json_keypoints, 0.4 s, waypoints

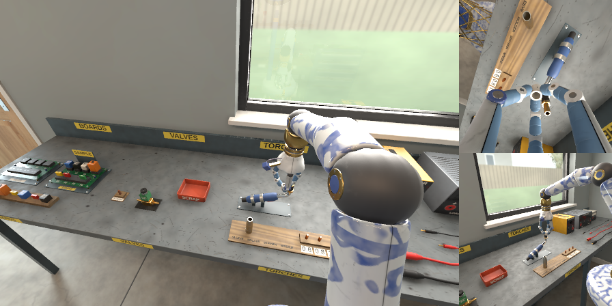R 540 54 194, -1 0 -100, 100 -2 -1, 15, tips 0 -15 146, 14 9 146, -13 7 146. Base. Camera 26 166 710, 78 14 -60, 17 -99 0
{"arm": {"points": [540.8, 53.9, 313.7, 522.4, 54.7, 193.9, 556.9, 54.1, 193.6], "thumb": [0.0, -14.7, 145.9], "index": [14.2, 8.7, 146.1], "middle": [-12.7, 6.9, 146.3]}, "base": [0.0, 0.0, 0.000]}

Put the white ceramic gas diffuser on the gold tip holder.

{"arm": {"points": [582.0, 22.3, 341.9, 571.7, 21.4, 222.0, 591.6, 24.6, 221.9], "thumb": [0.0, -6.9, 142.1], "index": [4.2, 1.7, 141.1], "middle": [-2.0, 1.4, 140.2]}, "base": [-0.1, 0.0, 0.000]}
